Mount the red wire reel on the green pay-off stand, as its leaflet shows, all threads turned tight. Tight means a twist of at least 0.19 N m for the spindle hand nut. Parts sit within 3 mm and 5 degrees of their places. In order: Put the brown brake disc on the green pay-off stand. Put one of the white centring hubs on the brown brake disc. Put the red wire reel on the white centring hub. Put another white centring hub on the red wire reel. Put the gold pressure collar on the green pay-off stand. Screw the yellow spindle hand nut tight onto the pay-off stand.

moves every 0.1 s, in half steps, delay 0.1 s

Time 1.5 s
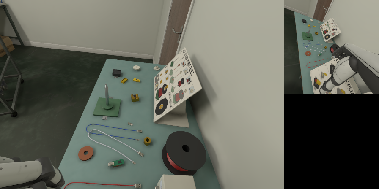C542 R451562256500600500574500568136t521485675i530648677m506649678r482650673l460647646e332476207

hold
Ri499500500m500498500
Ri497500500m500473498r500485502l500497502
Ri494500500m501437479r501441491l502469509
Ri493500499m502425446r502417458l509424494
Rm503449440r503434425l510416453
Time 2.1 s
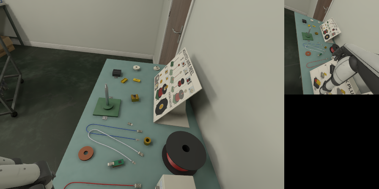C542 R451562256500600500574500568125t521485675i526649677m506613672r482622674l461636651e332476207

Rm502481460r501474440l505452435
Rm501496486r501495474l502489452
R500500500m500499491r501500497l500501485
Ri500501500r501500494l501501494
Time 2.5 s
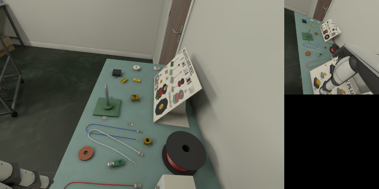C542 R451562256500600500574500568097t521484675i522643678m509562612r485557599l469555591e332476207

R497502505t500506501i500496500
R493508514t500511501i500490500r500500496
R490522528501500502500t500513501i500488500
R488538540503500503500t500513500i500489500
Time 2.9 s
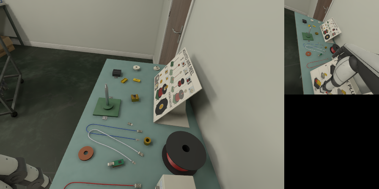C542 R451563258500600500574500568087t522491676i522637678m509562606r486557594l470556585e332476207

R487552549507500505500t500513500i500488500
R485558553511500509500t500512500i500489500
R487560554512500511500t500512500i500489500
R488562553515500511500t500511500i500488494
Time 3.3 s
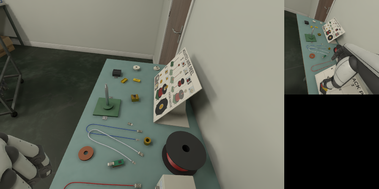C542 R448574268495600504573501568062t522508677i522621678m509562606r486557594l470556585e338475208

R491564553515500511500t500509498i500488488
R494564553515500511500t500509492i500495492
R494562553515500511500t500507490
R497562554515502511500t500504502i500495500m500500498r500500498l500500498
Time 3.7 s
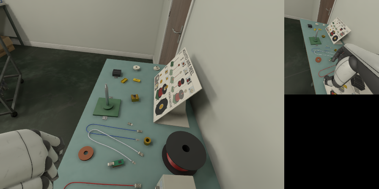C542 R445587281486598513573501568041t522522674i522606668m509562606r486557594l470556585e349476213

R499564554515502511500t499494507i499499497m501500500r500500499l500500499
R501564555515500511500t500497504i500500497m500500501
R505564554515502511500t500503491m500500501r500500501l500500501
R509564553515502511500t500509493i500496500m500500499r500501500l501500500
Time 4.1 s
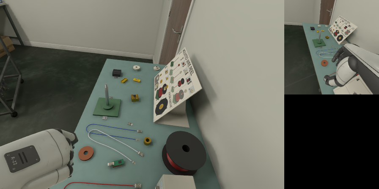C542 R445601293477595522573501568041t521521675i521605666m509562605r486557593l470556584e363480219

R515564553516502510500t500514494i501490498m500500495r500501496l501500497
R519562552515502508500t500500498i500500499m500500501r500500501l501500500
R527560548510502505500t500501498i500500499m500500499r500500499l500500499
R537558545t500503498i500497499m500500496r500500496l500500497
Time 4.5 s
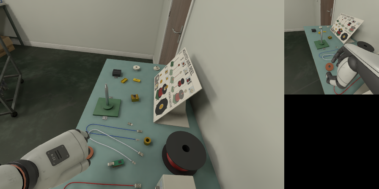C542 R447616306469590531573501568026t522533667i522599664m509562603r486557592l470556583e378488228

R543558534t500496498i500504501m500500501r500500501l500500501
R544558523
R532548509t500494499i499506501m500500504
R515536502
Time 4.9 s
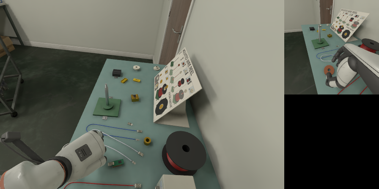C542 R455629314468589532573501568033t522528664i522604665m509562604r486557593l470556584e391499235

R506520500
hold
hold
hold
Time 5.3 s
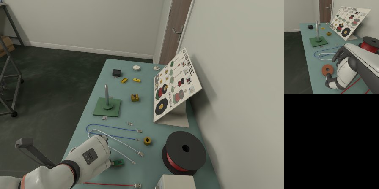C542 R458634314469589533573500568035t522527664i521606665m509562605r486557593l470556584e394503237

hold
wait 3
R497496497
hold
hold
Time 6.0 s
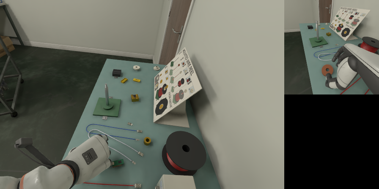C542 R458634314469589533574500568035t522527664i521606665m509562605r486557593l470556584e394502236

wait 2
R496502498
R494506500
R493508501501500502500
R493508501
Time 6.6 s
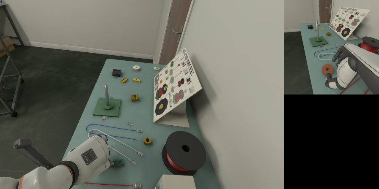C542 R457635314470589533574500568035t522527664i521606665m509562605r486557593l470556584e394503237

R494508500
R494508500
R496508501
R496508501
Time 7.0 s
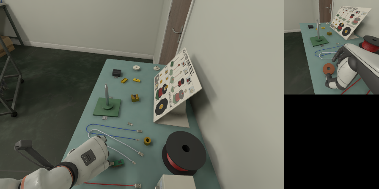C542 R456637315469589534574500568035t522527664i521606665m509562605r486557593l470556584e395504237

R496506501
R494506502
R494508502
R496508501
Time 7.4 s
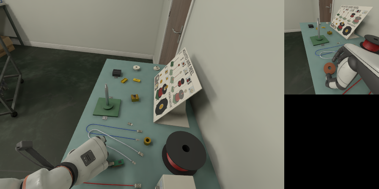C542 R455639315469589533574500568035t522527664i521606665m509562605r486557593l470556584e395505238

R496506501
R496506501
R494508502
R495508504
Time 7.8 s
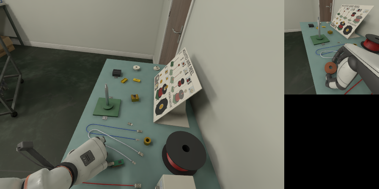C542 R455641316469589533574500568035t522527664i521606665m509562605r486557593l470556584e396505239

R497508503
R499498498
hold
Rt499500500
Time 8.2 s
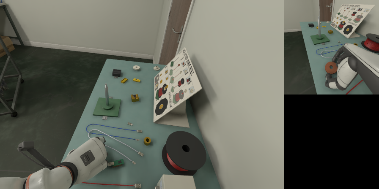C542 R454642316469589533573500568036t522527664i521606665m509562605r486557593l470556584e396506239

hold
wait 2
R497506500t500503495i501497494
R494512502t502505491i502495491
R494510502t501505492
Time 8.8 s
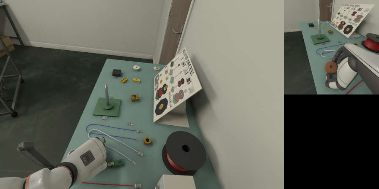C542 R454642317469589533574500568032t522529660i522603661m509562605r486557593l470556584e396506239

R498504501t501504496i501496497
R500498500t499500504i500499501
R499496498t499501504i500497500m500500497r500500498l500500498
Rt499502503m500500495r500500496l501500496
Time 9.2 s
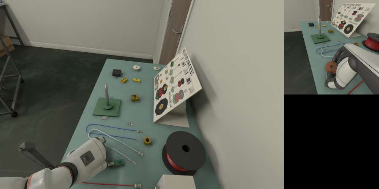C542 R454643317469589534574500568029t523531657i523601657m509562605r486557593l470556584e397507240

Rt500503499i500497498r500500496
Rm500500496r500501496l501501497
Rt501504496i501496499m500500497l500501498
Rm500500497r499501497l500501498
Rt501505497i501495499m500501497r499501497l500501498
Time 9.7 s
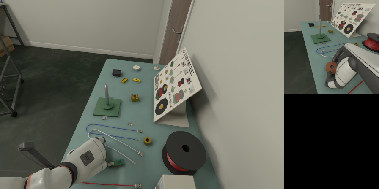C542 R454643317469589533574500568027t523532656i524600656m509562598r486558588l470557579e397507240

hold
R499498498t500506498i501494498m500501497r500501497l500501497
Rt500507498m500500496r500501497
Ri501493498m500500496r500501497l500501497
Rt500508498i501492498m500501497r500501497
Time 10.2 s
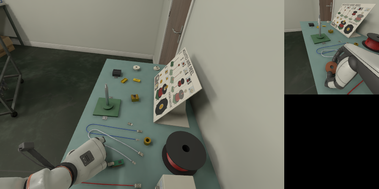C542 R454643317469589534574500568028t524532656i524600657m509563593r486559583l469558575e397507240

hold
Rm500501498r500502498l501500499
hold
hold
R500480500
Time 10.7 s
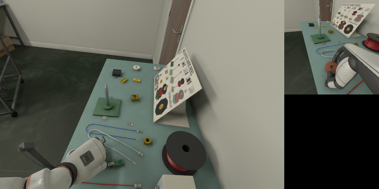C542 R454643317469589534574500568028t523532656i524600657m509564589r486561580l469559573e397507240

R498458501
R499428511
R500412524
R504404544
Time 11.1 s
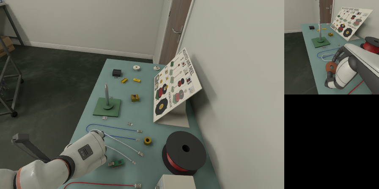C542 R454632319469589534574500567028t523532656i524600657m509564589r486561580l469559573e393502238

R503408558
R504414571
R506418577500498500500
R510424581
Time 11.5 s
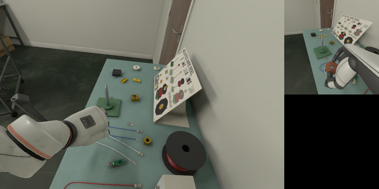C542 R455613332469589533573500568028t523532656i524600657m509564589r486561580l469559573e385496239

R512430586
R511438591
R515444596
R516454600
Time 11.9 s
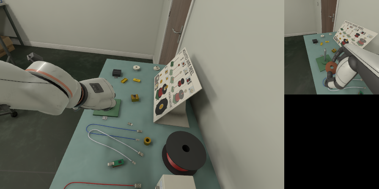C542 R457599352468589533573501568028t523532656i524600657m509564589r486561580l469559573e384499245

R519466600
R520480602
R521498596
R515516572
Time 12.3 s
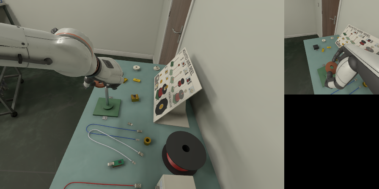C542 R462593374468589532573502569028t523532656i524600657m509564589r486561580l469559573e388510256

R510524542
R505516514
hold
hold
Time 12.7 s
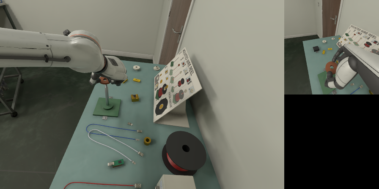C542 R464597383468589533573501569028t523532656i524600657m509564589r486561580l469559573e392521263

R500500497502502499500
hold
hold
hold
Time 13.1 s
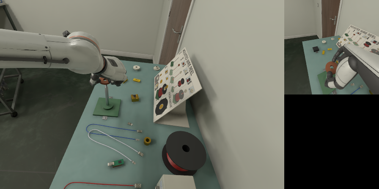C542 R464597383469589534573500568028t523532656i524600657m509564589r486561580l469559573e391521263

hold
hold
R500496494
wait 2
R499498498
hold
R499500498
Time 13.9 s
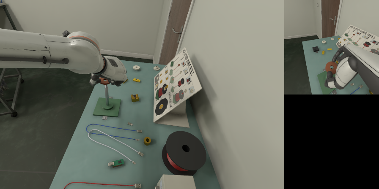C542 R464597382469589534573500568028t523532656i524600657m509564589r486561580l469559573e391520263

R500510500
R501522502
R503532500
R500534497
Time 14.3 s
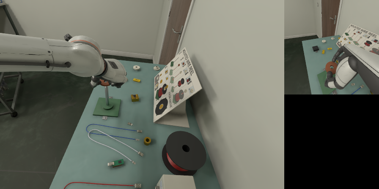C542 R464600383469589533573500568028t523532656i524600657m509564589r486561580l469559573e392522264

R499534496
R499536498
R500554497
R497570497
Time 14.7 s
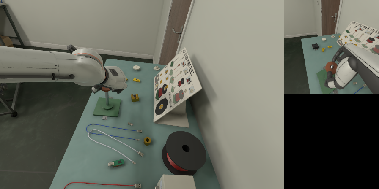C542 R464609383469589533573500568028t523532656i524600657m509564589r486561580l469559573e393525265

R499584496
R499586498
R500584497
R499570498
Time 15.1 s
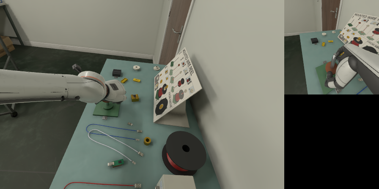C542 R464628383469589533573500568028t523532656i524600657m509564589r486561580l469559573e395533267

R500548497
R499528498
R500510497
hold
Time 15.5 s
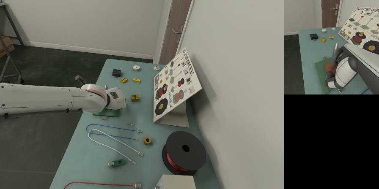C542 R464637383469589534573500568028t523532656i524600657m509564589r486561580l469559573e397539269

hold
R497494497t501505499i500494498l500500499
R497482497t500502499i500498499l500500499
R499454498t500499501i500501500l500500501
R500428497t499499503i500502500l500500501
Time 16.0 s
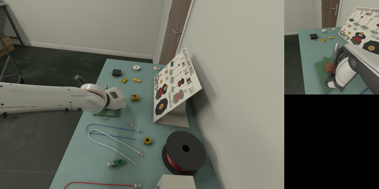C542 R464636383469589534574500568028t524532656i523600657m509564589r486561580l469559572e397538268

R500406497497506500500t500497505i500502501
R499398498493510501500t496496508i499504507m500498506r500500504l500499502
R493392504491512502500t498497505m500497510r500497508l502496505
R484404509491514502500i499503506m500498511r500498505l501499504
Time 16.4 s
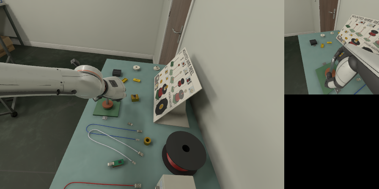C542 R465618383470589534576501565033t522529662i523603660m509563591r486561581l468559574e393528266

R463422522491516502500t500500499i499502502m500500508r500498507l501499507
R443440535491516502500t500500499i499501501m500501505r500498506
R422460542491516502500t500499500m500500503r500498505l501499505
R414476541491516502500m500500502r500500503
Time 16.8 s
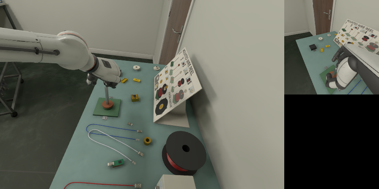C542 R458601387472591532583506555035t521528663i522606665m509562603r486558591l469556582e386519267

R405490538490514501500r500500502
R403496535492516499500l500500501
R396502530491518502500
R393506527491518502500
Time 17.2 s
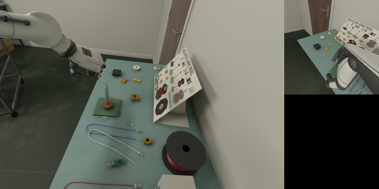C542 R438598396475592530589510544036t521527664i521606665m509562605r486557594l470556584e375514271

R394512522491516502500
R394516516491516502500
R392520510490516504500
R392520507491516502500
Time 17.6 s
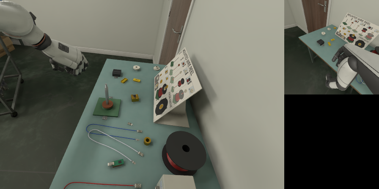C542 R416601401477593528594514530036t521527664i521606665m509562605r486557594l470556585e363512275

R392522502491518502500
R391526497490518504500
R398528494491514502500
R404528488494510502500
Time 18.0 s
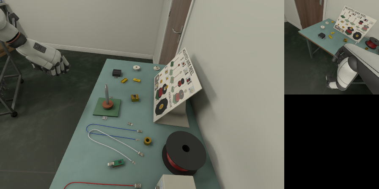C542 R392606402479595525597517516036t521527664i521606665m509562605r486557594l470556585e352512278

R427524487494506502500
R454520490
R479512494498500501500
R493502495
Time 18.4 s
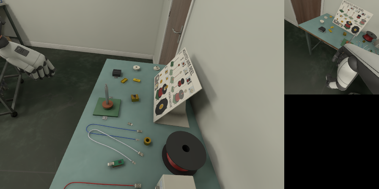C542 R376612400480595523598518510036t521527664i521606665m509562605r486557594l470556585e345513280

hold
hold
hold
B500500494
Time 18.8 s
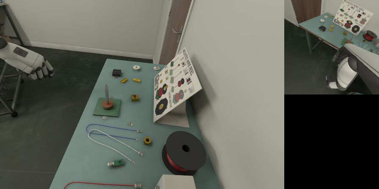C542 R375612400480595523598518510036t521527664i521606665m509562605r486557594l470556585e345512280

B500500484
B500500472
B500500461
B500500451
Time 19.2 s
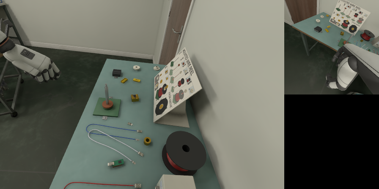C542 R387612397482595524598518504036t521527664i521606665m509562605r486557594l470556585e348513279

B500500443
B500500436
B500500429
B500500425
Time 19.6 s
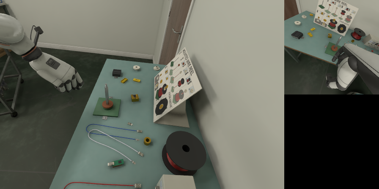C542 R422612383486595527597518486036t521527664i521606665m509562605r486557594l470556585e362513274

B500500422
B500500421
B500500423
B500500426
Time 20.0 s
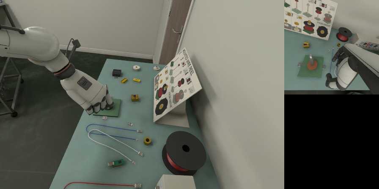C542 R463612355492595530591518464036t521527664i521606665m509562605r486557594l470556585e378513264

B500500432
B500500437
B500500446
B500500455
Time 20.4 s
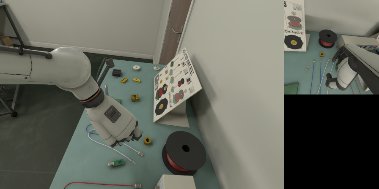C542 R492612324498595531582519446036t521527664i521606665m509562605r486557594l470556585e391512251

B500500466
B500500477
B500500488
B500502496
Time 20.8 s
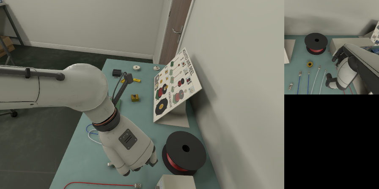C542 R503612308501595531577519439036t521527664i521606665m509562605r486557594l470556585e396512243

B501506500
R499498498 B501512501
B501518501
B502524500
